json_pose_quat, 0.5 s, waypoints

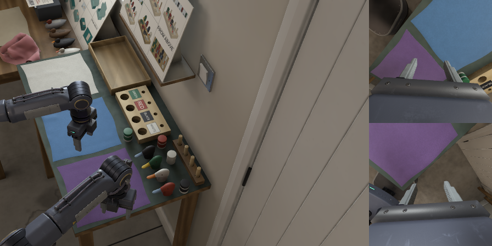R 570 -139 96, 0 0 -100, 73 -68 0, 65. L 591 155 103, 0 0 -100, 80 60 0, 65. Base. Camera 279 -762 1362, 40 50 -76, 85 -51 11
{"right": {"position": [0.570, -0.139, 0.096], "rotation": [0.000, -0.916, -0.401, 0.002], "gripper": 0.065}, "left": {"position": [0.591, 0.155, 0.103], "rotation": [0.000, -0.448, -0.894, 0.000], "gripper": 0.065}, "base": [0.000, 0.000, 0.000]}

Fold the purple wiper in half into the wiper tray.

{"right": {"position": [0.578, -0.108, 0.074], "rotation": [0.000, -0.851, -0.526, -0.003], "gripper": 0.053}, "left": {"position": [0.597, 0.135, 0.079], "rotation": [0.002, -0.586, -0.810, 0.001], "gripper": 0.053}}
